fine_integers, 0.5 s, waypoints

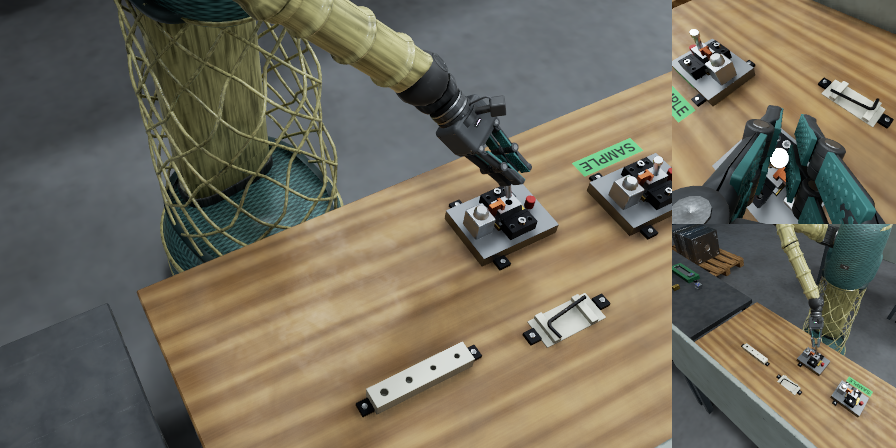R 802 71 167, 62 40 -67, 35 -91 -22, 15. Base. Camera 1290 -682 1123, -48 38 -79, 62 79 0
80203,7098,16744,-25696,-3419,-10420,1523,0,0,0

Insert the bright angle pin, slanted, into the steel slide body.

80166,7181,15978,-25696,-3440,-10412,0,-4,0,3
